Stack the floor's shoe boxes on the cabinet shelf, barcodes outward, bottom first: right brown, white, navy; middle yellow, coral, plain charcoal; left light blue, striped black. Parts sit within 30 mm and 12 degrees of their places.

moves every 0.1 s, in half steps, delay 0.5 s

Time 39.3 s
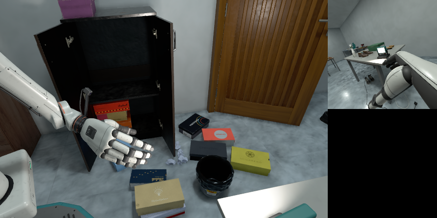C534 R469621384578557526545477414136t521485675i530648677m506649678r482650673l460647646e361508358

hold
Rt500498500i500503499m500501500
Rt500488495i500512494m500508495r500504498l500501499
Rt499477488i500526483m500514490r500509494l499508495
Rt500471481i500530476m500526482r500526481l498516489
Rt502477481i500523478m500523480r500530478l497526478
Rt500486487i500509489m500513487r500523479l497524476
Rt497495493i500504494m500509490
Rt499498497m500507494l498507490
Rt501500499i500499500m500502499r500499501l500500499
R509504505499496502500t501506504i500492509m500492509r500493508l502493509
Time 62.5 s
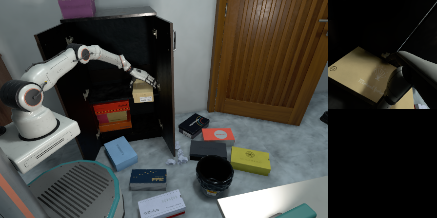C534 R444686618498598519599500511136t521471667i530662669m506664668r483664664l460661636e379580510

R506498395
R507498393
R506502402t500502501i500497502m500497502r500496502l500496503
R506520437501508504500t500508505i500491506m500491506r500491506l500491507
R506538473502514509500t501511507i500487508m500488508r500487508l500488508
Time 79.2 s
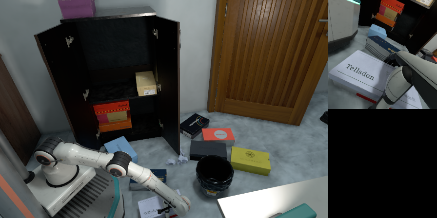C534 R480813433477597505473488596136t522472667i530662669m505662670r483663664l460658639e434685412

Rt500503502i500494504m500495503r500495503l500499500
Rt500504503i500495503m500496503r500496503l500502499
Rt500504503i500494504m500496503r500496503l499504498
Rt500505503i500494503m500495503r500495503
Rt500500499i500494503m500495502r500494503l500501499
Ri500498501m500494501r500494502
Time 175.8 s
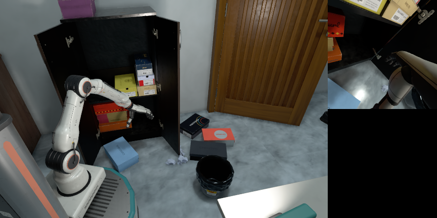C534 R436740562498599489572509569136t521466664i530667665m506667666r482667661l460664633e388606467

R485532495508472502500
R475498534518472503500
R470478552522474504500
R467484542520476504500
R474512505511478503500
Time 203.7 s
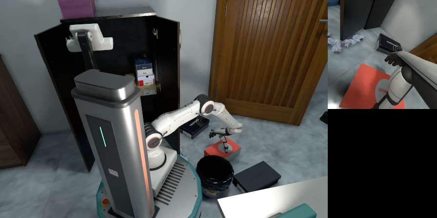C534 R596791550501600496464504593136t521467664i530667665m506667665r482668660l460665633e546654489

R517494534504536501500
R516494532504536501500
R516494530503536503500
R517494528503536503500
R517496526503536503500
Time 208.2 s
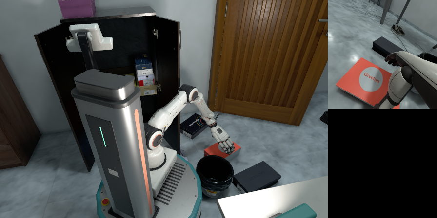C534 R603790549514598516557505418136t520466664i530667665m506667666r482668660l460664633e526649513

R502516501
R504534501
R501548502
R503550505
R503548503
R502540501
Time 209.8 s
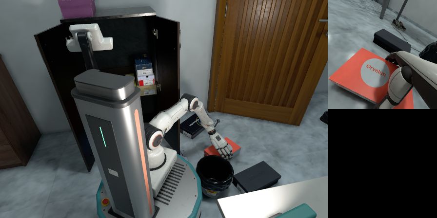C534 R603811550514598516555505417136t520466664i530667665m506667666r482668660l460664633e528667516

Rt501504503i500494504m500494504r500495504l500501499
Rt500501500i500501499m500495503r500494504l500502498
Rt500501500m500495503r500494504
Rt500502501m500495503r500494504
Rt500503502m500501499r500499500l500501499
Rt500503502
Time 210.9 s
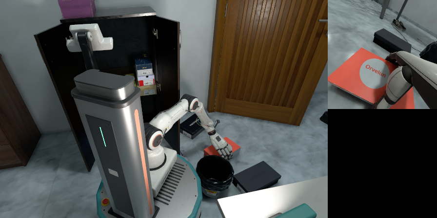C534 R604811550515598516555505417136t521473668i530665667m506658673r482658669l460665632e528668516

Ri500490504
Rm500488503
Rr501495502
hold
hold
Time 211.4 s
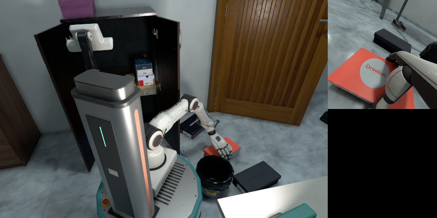C534 R603811550515598516556505417136t522479670i530658669m506657673r482657668l460666631e528668516

R500496500
R500490500t498524506m501489502r500494502l500501500
R500484500
R502478501
R500476500l500497503
R500472500
R500476500t498525505i500491503r501494502l500497502
R500484500
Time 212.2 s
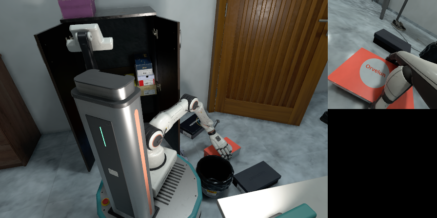C534 R603811550515598515556505417136t522479670i530658669m505657674r482657669l460667631e528667516

R500490500
Rl500502499
R500494500l500503498
hold
Rl500498502
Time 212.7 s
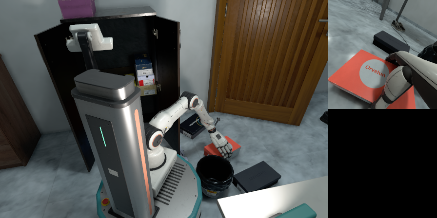C534 R604806550515598516555505417136t521478670i530658670m505657674r482657669l460663634e528662515

hold
R500492500
R500474500l500498502
R500452500
R500432500
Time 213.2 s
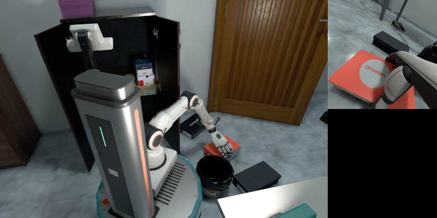C534 R604805550514598516555505417136t521479670i530658670m505657674r482657669l460665633e528662515

R498420499
R498412501500502500500
R495408503500506500500
R485404502500516500500
R475402501498522501500t497525505m501489501r500493502l500498502
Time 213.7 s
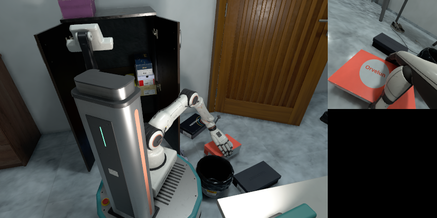C534 R604798550515598516555505417136t521479670i530658670m505657674r482657669l460661636e527657515

R467402492499522502500
R461404482500516500500
R457406468500508500500l500497502
R458410460
R457412454499498502500
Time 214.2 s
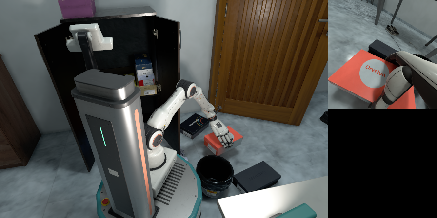C534 R601774550516598515548505413136t521479670i530658670m505657674r482657669l460661636e523640511

R458414452498494501500l499495504
R457416448498492501500
R456420445499490502500t495525505l499497502
R455420443500486500500
R456422443498486499500
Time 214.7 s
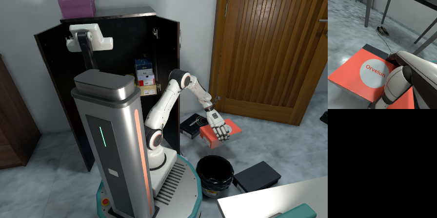C534 R591749543518597514540506409136t522479670i529658670m506657674r482656669l461658638e513620504

R455422441498484501500
R453424440498482501500t494525504i502490503l499500500
R453424440498482501500
R453426442498482501500
R454428445500482500500
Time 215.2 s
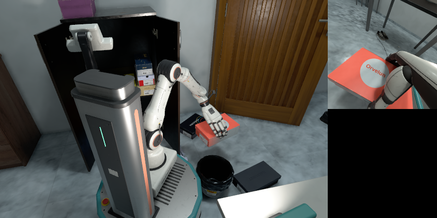C534 R579728528516597516550506413136t522479671i529658669m506657674r482656669l461656640e499599486

R455434447500482500500
R461444455498484501500t493524504i502488504m501487502r501492502l499500500
R467452463498486501500
R476464474499490502500
R484474483500492500500
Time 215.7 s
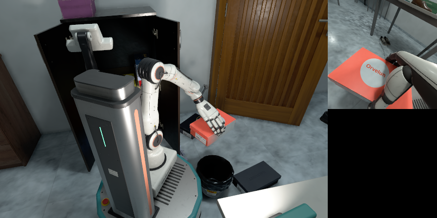C534 R566708512513598518564505423136t522480671i529659669m506658673r482657669l461656639e478587461

R493484489
R495492494
R498496499l499501500
hold
Rt495523504l499503497
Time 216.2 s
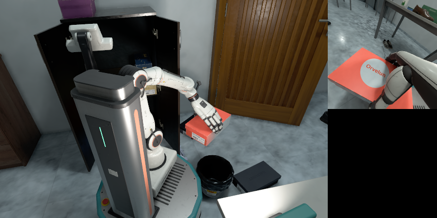C534 R556695502510598519573506432136t521480671i530659669m506658673r482657669l461657639e460587440

Rt497523504l499504497
Rm500487502l500500501
Rl501500500
Rt498523504l501499501 B497502502
B488509508
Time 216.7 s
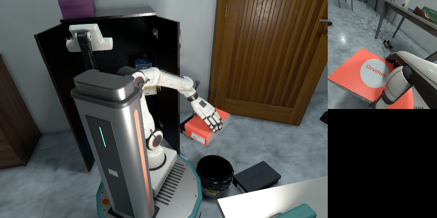C534 R556694501510598519574505433136t519480671i530659669m506658673r483658668l460658638e458588438

B476518516
Rt499523505l500498502 B465527523
B458532528
B455534530
B456533530
Rt500524505i500490503l500499501 B460530527
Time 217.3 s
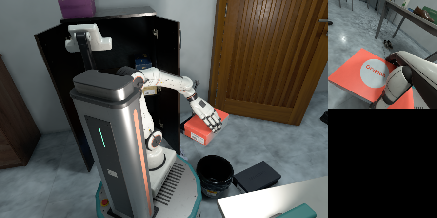C534 R553694501510598519575505434136t519480671i531658669m506657673r483657668l460660636e456588437

B468524522
B479516515
B491507507
B499503510
B501506524
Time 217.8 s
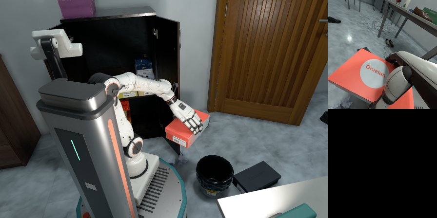C534 R521694497508598520581505442136t519479671i531658670m506657674r483657668l461659638e431588423

B500512541
B500516554
B500518561
Rt499523504i500489504r500492503l500498501 B500518562
B499516556
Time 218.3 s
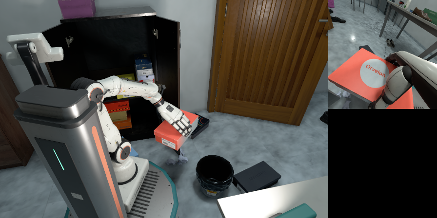C534 R506694495507598521584505447136t521480671i530658669m506657673r482657668l461658638e421588416

B500512545
Rt497522504r500491503 B500508529
B500503512
hold
hold
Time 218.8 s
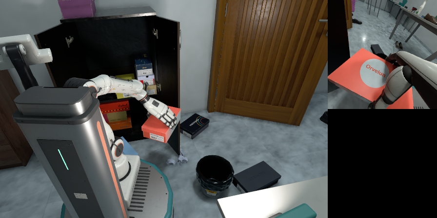C534 R480694512503598521593505464136t522480671i530658669m506657674r482657668l461658638e413588417

hold
hold
R488488513500498500500t496522504i501488504
R476478526500496500500
R465470540500494500500
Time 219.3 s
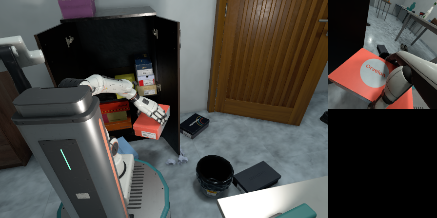C534 R467694517501598522596505473136t522480671i530659669m506657674r482657669l461657639e409588417

R456466549500494500500
R445460557499492502500
R440456561501488502500t495522504r501490503
R436456562501486502500
R434456560501484502500
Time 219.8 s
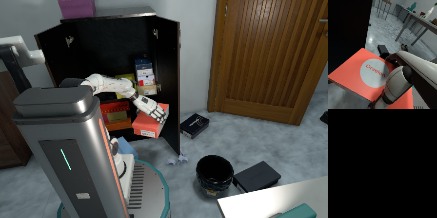C534 R465692520501598521597505475136t522480671i530658669m506657674r482657669l461657639e410587418

R433456557501484502500
R433454555502482501500
R432454553502478501500
R430454552501476502500
R434458547501476502500
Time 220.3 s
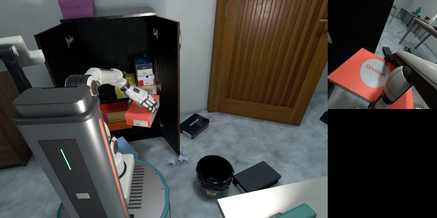C534 R450682535499598521598505483136t521480671i530658669m506657674r482657669l461657639e413586425

R439460542503476503500
R449464533505480504500
R458466523506482502500
R473474513508488500500
R486480506508492500500
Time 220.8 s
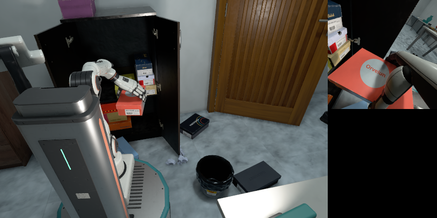C534 R430671550496598520600504501136t521480671i530658670m506657674r482657669l461657639e413586432

R493488502506496500500
R498492499504498501500
hold
hold
R496490513497498497500
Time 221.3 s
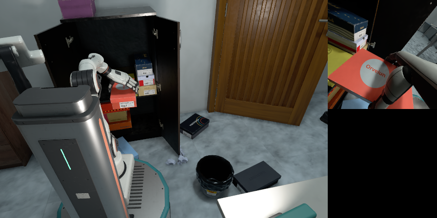C534 R417662559492597522598504518136t521480671i530658670m506657674r482657669l461657639e413586433

R493486531491496495500
R490490553493498496500
R487498571
R484500583500500500500
R486500583
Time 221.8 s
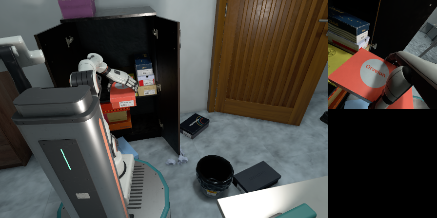C534 R416661559491597524598504520136t521480671i530658670m506657674r482657669l461657639e413586432

R486500583
R486500583
R485498585t497521504m499487502r500490503l501499501
R486498583
R485498577
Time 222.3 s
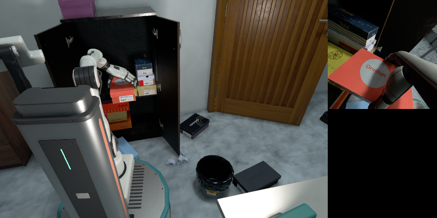C534 R413660575494598519598502521136t521480671i530658670m506657674r482657669l461657639e409588450

R488498569
R491500558
R493502544
R496506526
R499508510
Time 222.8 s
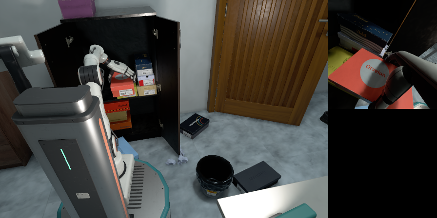C534 R408662598494598518598502521136t521480671i530658670m506657674r482657669l461657639e404597473

R499512502
R500516500t498515504i501492503m500491502r500492502l500499501
R501510498t499505501i500497501m500497501r500497501
Rt500500499i500501500m500501500r500501500l500501500
Rt500499499i500501499m500501499r500502499l500502498
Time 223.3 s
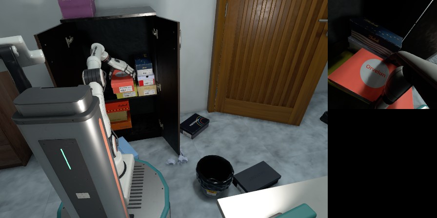C534 R406664613494598519598502521136t521480671i530658670m505657674r482657669l461657639e401606487

R501498498500500500500t499498499i500502498m500502498r500502498l501500500
Rt498498499i500502498m500502498r500502498l500503497
Rt500497498i500504497m500503497r500503498l500505496
Rt497498498i500501499l500505496
Rt498497498m500504497r500504497l499504497
